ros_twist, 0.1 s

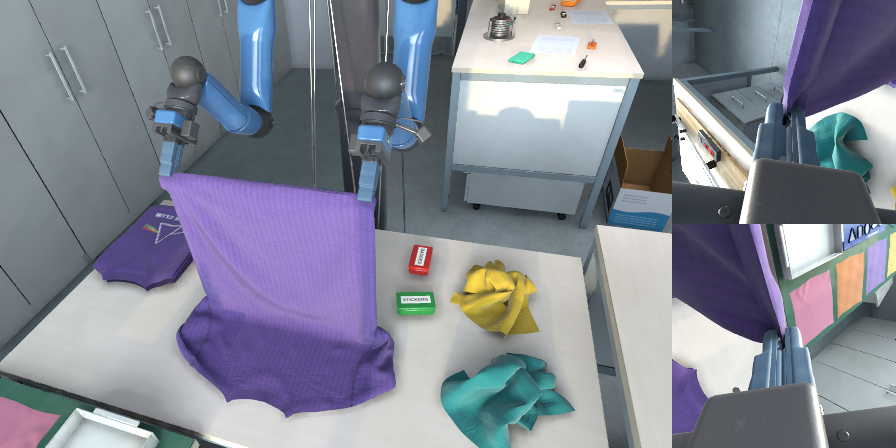R 600 -226 1228, 71 0 -70, 70 0 71, 4. L 598 222 1228, 71 0 -70, -70 0 -71, 4. Base. Camera 1247 421 1713, -72 -30 -63, -32 95 -8

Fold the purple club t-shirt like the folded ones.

right_twist: {linear: {x: -0.056, y: 0.000, z: -0.083}, angular: {x: 0.00, y: 0.10, z: 0.00}}
right_gripper: {position: 0.006}
left_twist: {linear: {x: -0.063, y: -0.002, z: -0.087}, angular: {x: 0.00, y: 0.16, z: 0.00}}
left_gripper: {position: 0.006}
cmd_vel: {linear: {x: 0.000, y: 0.000}, angular: {z: 0.00}}
